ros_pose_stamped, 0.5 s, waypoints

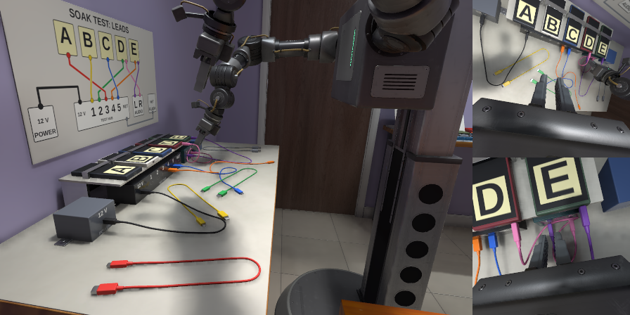R 623 -87 66, 50 0 -87, -1 -100 0, 14. L 504 235 304, 39 -28 -88, 0 -95 31, 16. Base. Camera 314 873 321, 15 -95 -29, -99 -16 2
right_pose: {position: {x: 0.6229, y: -0.0871, z: 0.0665}, orientation: {x: 0.966, y: -0.005, z: 0.257, w: 0.001}}
right_gripper: {position: 0.0136}
left_pose: {position: {x: 0.5043, y: 0.2351, z: 0.3041}, orientation: {x: 0.968, y: 0.031, z: 0.197, w: 0.153}}
left_gripper: {position: 0.0158}
base: {forward: 0.0000, left: 0.0000, turn_left: 0.000}

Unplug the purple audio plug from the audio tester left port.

right_pose: {position: {x: 0.6387, y: -0.0873, z: 0.0402}, orientation: {x: 0.966, y: -0.005, z: 0.260, w: 0.000}}
left_pose: {position: {x: 0.5045, y: 0.2353, z: 0.3040}, orientation: {x: 0.968, y: 0.031, z: 0.197, w: 0.153}}
base: {forward: 0.0002, left: 0.0000, turn_left: 0.000}
